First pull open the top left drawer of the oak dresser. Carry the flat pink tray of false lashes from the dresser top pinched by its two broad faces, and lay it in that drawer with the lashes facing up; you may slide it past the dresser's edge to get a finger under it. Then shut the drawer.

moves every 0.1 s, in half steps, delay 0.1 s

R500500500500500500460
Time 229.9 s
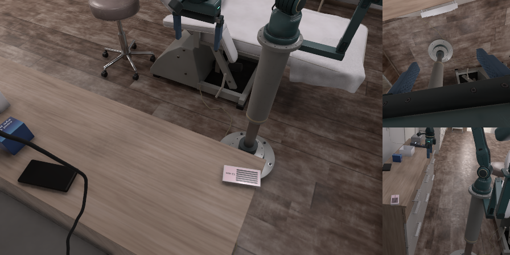C551 R506606421500600500411500545110

R498512500496506500460
R496528498492516497460
R494546497487526495460
R492556495485530494460
R490562495483534494461
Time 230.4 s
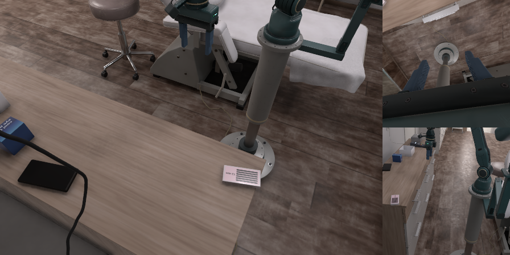C551 R505614420502600492419506558060

R490562495483534494500
R492560495481534494500
R490562495481536494500
R490562495481536494500
R490560495483534494500
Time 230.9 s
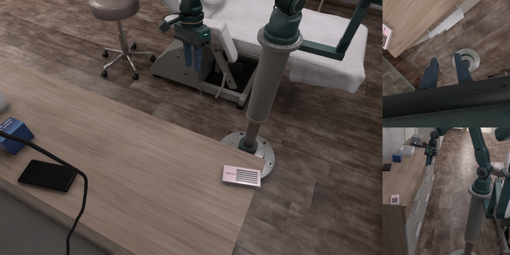C551 R503630419503597475441522578031

R489560495483534494500
R489560495483534494500
R488560497482534496500
R488560497482536496500
R488560497481536494500
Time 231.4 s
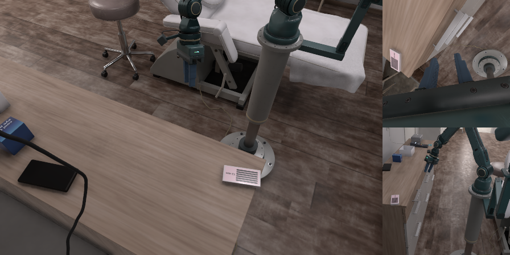C551 R500646418497592460468537587031

R489560495483534494500
R488560497483534494500
R488560497483534494500
R488562499481534494500
R486560497483534494500
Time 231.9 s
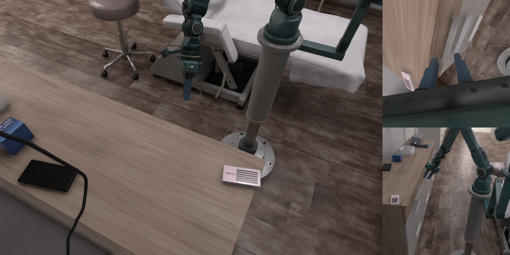C551 R497660417489586449495550586031

R486560497483536494500
R486560497482536496500
R488558499482534496500
R488556499483532494500
R490548501485528494500
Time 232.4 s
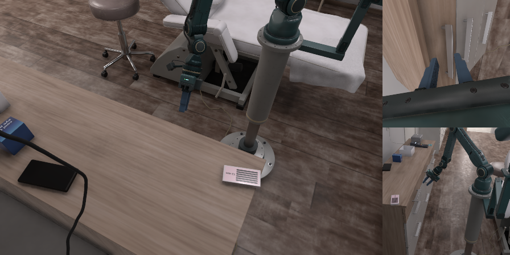C551 R494676416475577441525564573031

R492538499488522497500
R494522499494512499500
hold
R500502500
R502500500500500500500
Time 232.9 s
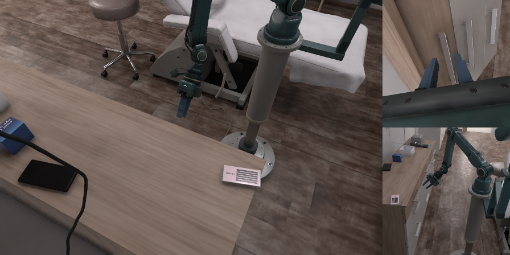C551 R492682416470574440533567567031

hold
R496504496
R488524481
R480542466
R476552457
R478548461
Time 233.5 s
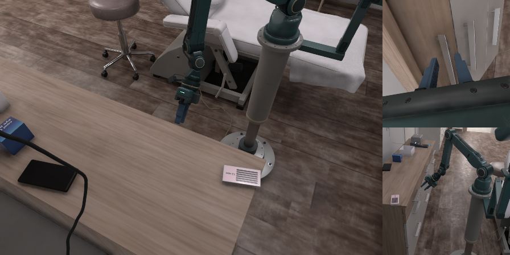C551 R489689410470574440533567567031

R483540468500502500500
R488530477
R490524481
R490520483
R495512489
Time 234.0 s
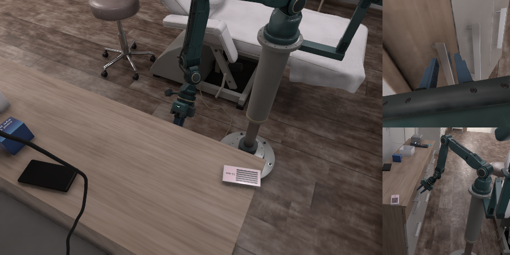C551 R486696404470574440533567566031

hold
R500500500500500500487
hold
hold
hold
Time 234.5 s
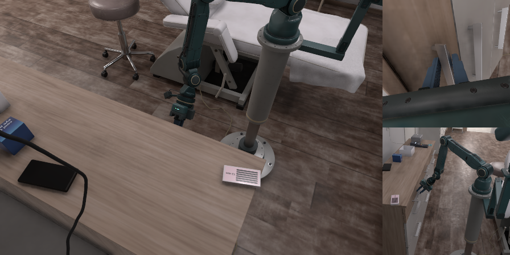C551 R485697403470574440533567566020

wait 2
R516502534506500497500
R533504568515500494500
R548504596521500490500
R550506600521500488500
R551506604523500488500
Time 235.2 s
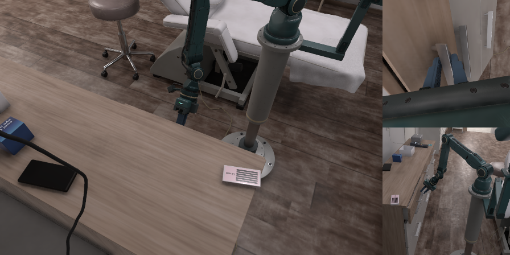C551 R492697416473580447536559572021

R551506604523500488500
R551508606525500489500
R553508606526500487500
R551508604525500489500
R551508604523500488500
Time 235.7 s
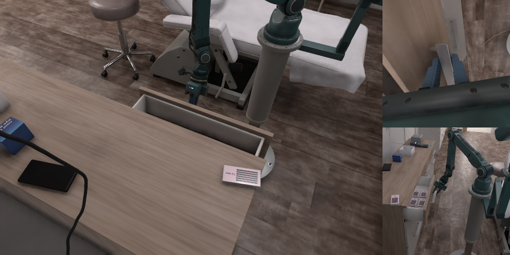C551 R504697441481591462541542581022

R546508594521500490500
R538508579519500490510
R523508549513500493508
hold
R501506506
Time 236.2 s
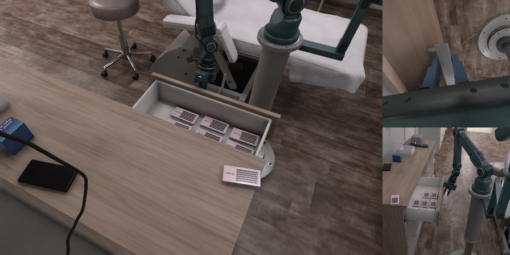C551 R513698459487596474543529585023

hold
R500502500
hold
hold
hold
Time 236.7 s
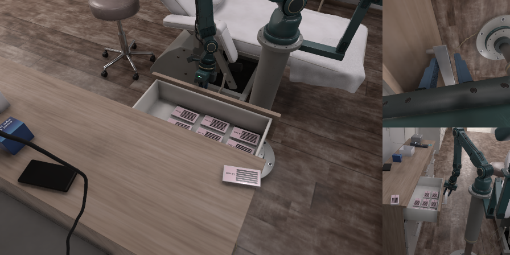C551 R513699459488596475543528586031

R502470504
R503440508
R500414502
R497400494
R496394483500498500500
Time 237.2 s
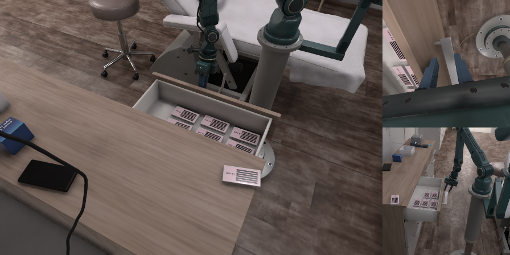C551 R513683459487596475543528586031

R497398474498494500512
R506426442492484497500
R514454411486474497500
R518474391482468496500
R520482391480466498500
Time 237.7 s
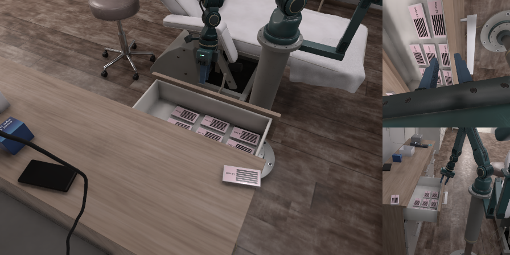C551 R515666443494594466530534589043

R520486391480466498500
R522486390480464498500
R522484392482466498500
R522482392482466496500
R522484394480466496500
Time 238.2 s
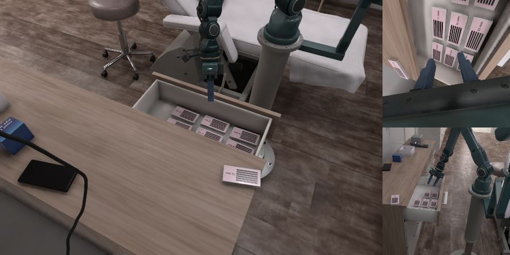C551 R520662418506588453506547588043

R522484394480464498500
R522484392480464498500
R522482394480466498500
R522482394480466496500
R521482396480466496500
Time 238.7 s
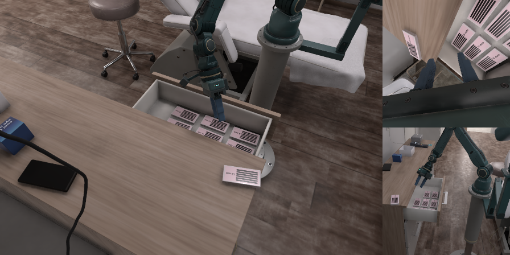C551 R526658391525579444481561577043

R522484394480466496500
R523484396482466498500
R523484396482466498500
R525486396480468498500
R533498399482472496500
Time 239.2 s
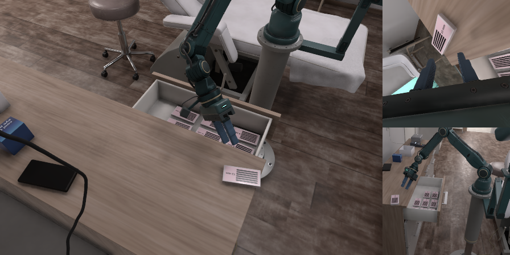C551 R532653361546568443460573556043

R542512406488478497500
R547528421492488499500
R544534442
R528526467
R511510487500500500500
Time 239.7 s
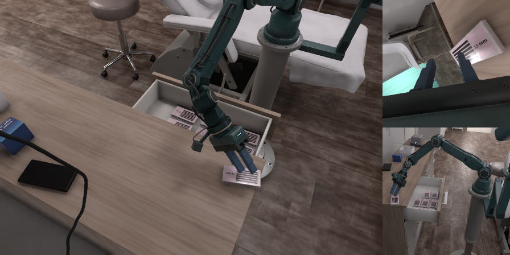C551 R542659344553564444456577547043

hold
hold
hold
R500510502
R500520502
R500524502
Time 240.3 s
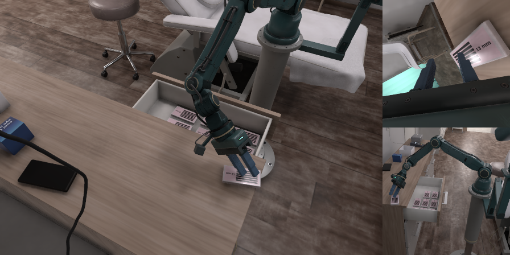C551 R543660343553564444456577547043

R500520500
R500512500
R500506502500504500500
R499506508500514500500
R498506518500528500500
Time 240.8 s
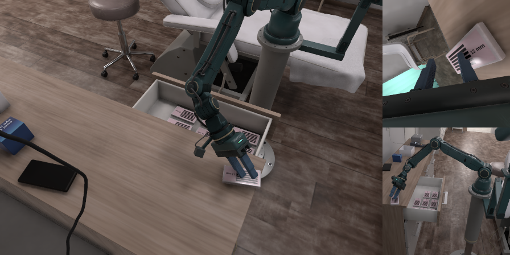C551 R542663344550564442458577548042

R497506524502534500500
R497506526502538500500
R497506526502538500500
R499506528502538500500
R497506528502538500500
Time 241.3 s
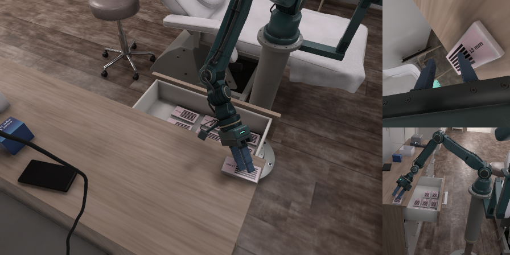C551 R541663350530564429475577559042

R497506526502538500500
R497506528502540500500
R497506528502540500500
R497506528502538500500
R497506528502538500500
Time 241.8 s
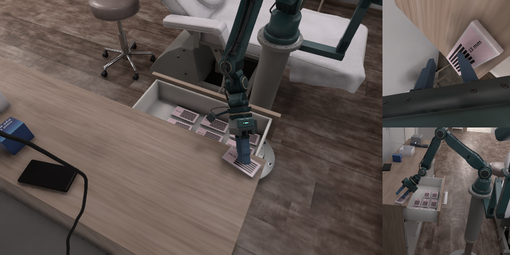C551 R540663355507564423494577564042

R497506530502538500500
R497506532502538500500
R497506530500536500500
R499506524500532500500
R500506516502520500500
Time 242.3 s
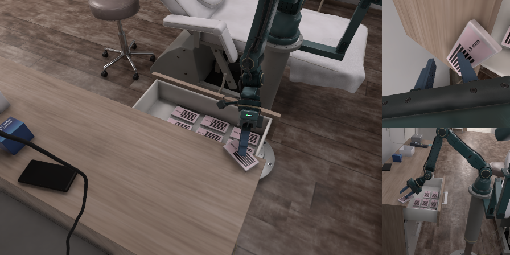C551 R539663363481563425516577561042

hold
R500506504502502498500
hold
hold
R499506506502508500500
R501506508502516500500
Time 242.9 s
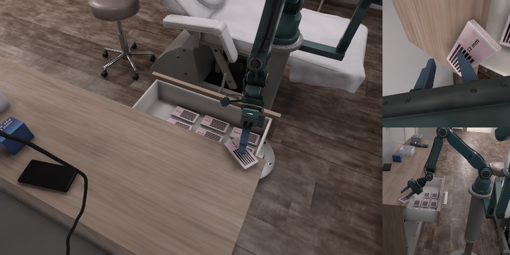C551 R539663363478564426519577561042

R501506508502518500500
R501506506502516500500
R501506506
R502506504500504498500
hold
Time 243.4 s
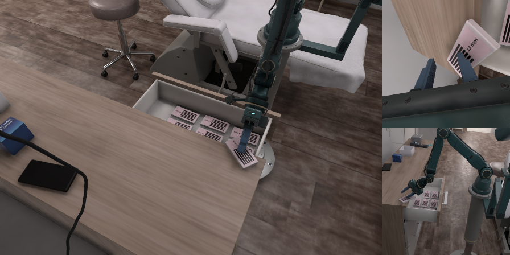C551 R539663365469564429525577559042

hold
R502488504
R501474506500496500500
R499474506498490500500
R497490512496484500500
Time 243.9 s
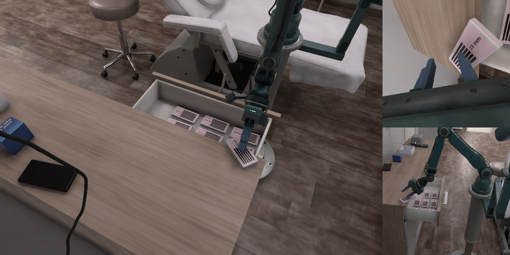C551 R539660366471564429524577559043

R497498514496482500500
R497500514494480499500
R499498512494480499500
R497498514494480499500
R497498514494480499500
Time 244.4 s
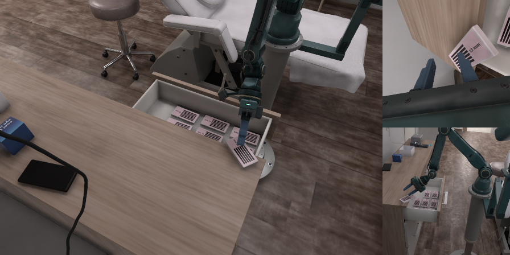C551 R539659368482561423516579559043

R496500516494480499500
R498500520492474499500
R497498526490466499500
R495496530488462501500
R495494530486460500500
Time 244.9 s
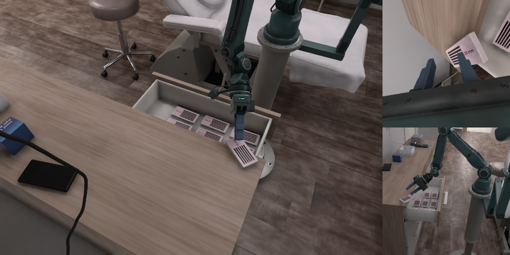C551 R538659374502555417503583555043

R495496530488460501500
R495498532488460499500
R494500534488462499500
R495504532490464499500
R495526524492472501500
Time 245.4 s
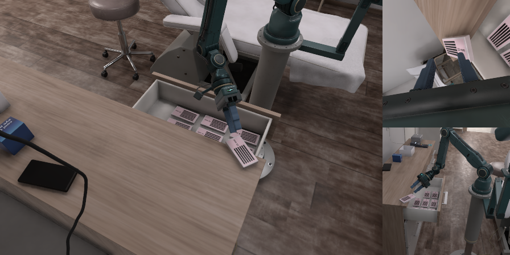C551 R536658381528547416487588545043

R496550516496484500500
R499564510498494500500
R500560504
R500538502
R498514500
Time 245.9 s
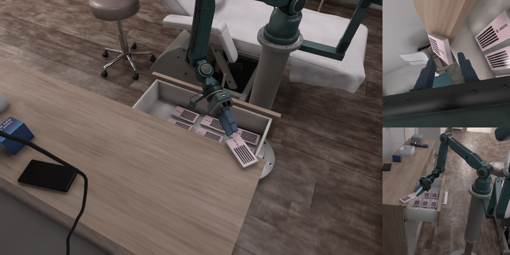C551 R536669385539543419481590539043

R498502500
hold
hold
R510502481
R518502464
R523504454
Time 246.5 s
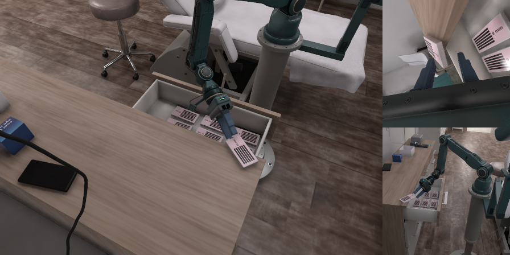C551 R536671384539544419481590539043

R521502458500500500465
R515490471
R505476487
R500468496
R502468496
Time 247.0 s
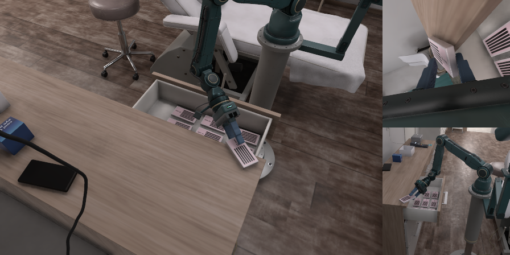C551 R540669376539544419481590539026

R502474498
R502474498
R502474498
R502474496
R502482498
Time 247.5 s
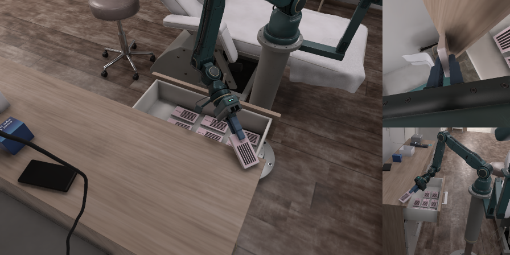C551 R541660374539543419481590539012

R500494500502500500496
R500500500
hold
hold
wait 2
R491478513500502500500
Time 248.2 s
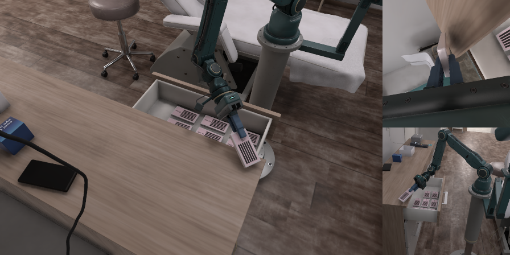C551 R541659374539544419481590540012

R481460528502508500500
R465462544506518499500
R454482553510528499500
R443492558514534500500
R443496560516536500500
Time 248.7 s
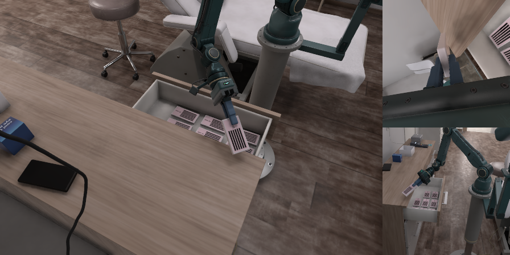C551 R533652384527548417487588547012

R443496560514536498500
R443498560514536500500
R443498560514536500500
R445496560516536500500
R443496562516536500500
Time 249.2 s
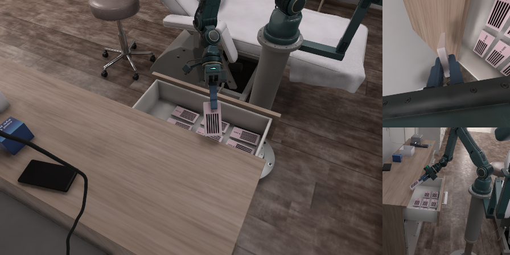C551 R517651401499560420507580560012

R441500562514536500500
R435508563514536500500
R427514564514536500500
R417528563514532500500
R411540557510526499500
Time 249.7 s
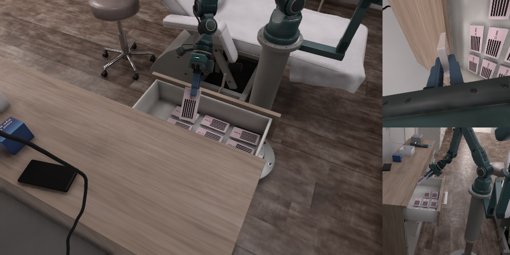C551 R502653415478568430525573564012

R410552551508522499500
R410556547508518501500
R411560541508516501500
R414562535506514501500
R427562522504512500500
